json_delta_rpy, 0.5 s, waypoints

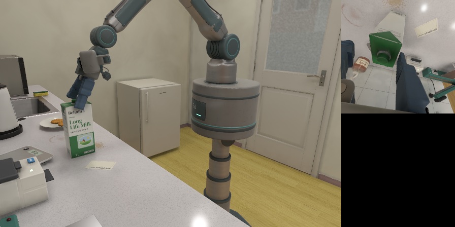R 724 178 192, 40 12 -91, -28 96 0, 90. Camera 731 1018 400, -37 -89 -29, -93 38 1

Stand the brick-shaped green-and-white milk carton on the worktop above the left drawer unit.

{"arm": {"position": {"x": 16.8, "y": 3.1, "z": -37.9}, "rotation": {"roll": 0.0, "pitch": -0.6, "yaw": 0.0}, "grip": 0.86}}
